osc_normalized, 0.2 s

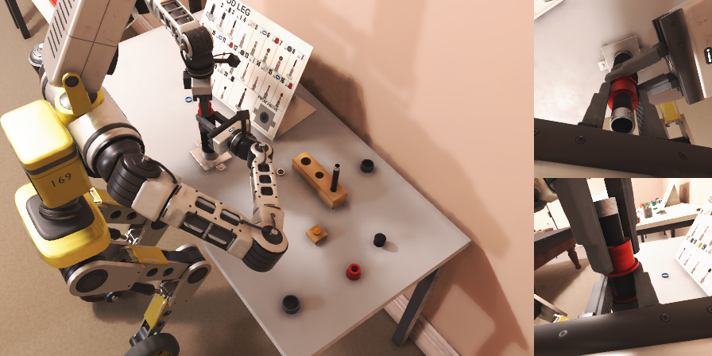R 333 3 161, -18 98 0, 98 18 0, 25. L 334 -1 195, 0 0 -100, -50 -86 0, 33. Base. Camera -117 -929 1186, 35 51 -78, 82 -57 0

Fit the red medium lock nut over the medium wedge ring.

[0.000, 0.000, 0.000, 0.000, 0.000, 0.000, 1.00, 0.001, -0.002, -0.001, -0.010, -0.008, -0.482, 0.58, 0.000, 0.000, 0.000]
